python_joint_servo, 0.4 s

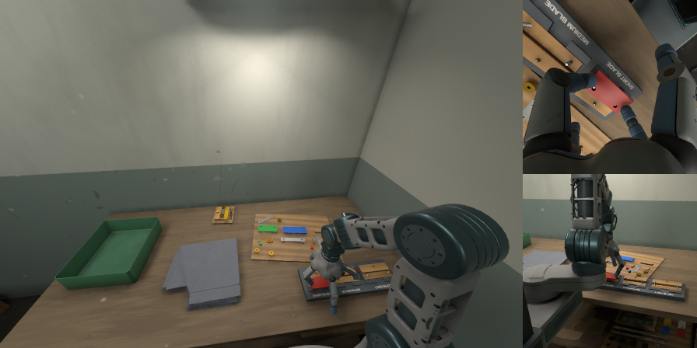R joints 72 -80 5 140 0 35 -82, 360 -122 69, -1 0 -100, 0 100 0, 62, tips 0 -41 157, 97 0 156, 0 40 157, -98 0 156. Torso joints 578. Base. Camera 29 152 773, 85 -10 -52, -12 -99 0
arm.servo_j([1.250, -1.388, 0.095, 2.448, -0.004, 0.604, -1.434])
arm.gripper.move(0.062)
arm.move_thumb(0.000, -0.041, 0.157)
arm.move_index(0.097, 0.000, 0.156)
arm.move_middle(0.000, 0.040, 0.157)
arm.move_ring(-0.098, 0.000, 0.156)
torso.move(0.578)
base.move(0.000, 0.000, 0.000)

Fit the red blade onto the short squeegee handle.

arm.servo_j([1.342, -1.485, 0.183, 2.396, -0.004, 0.568, -1.429])
arm.gripper.move(0.047)
arm.move_thumb(0.000, -0.027, 0.153)
arm.move_middle(0.000, 0.019, 0.150)
arm.move_ring(-0.097, 0.000, 0.156)
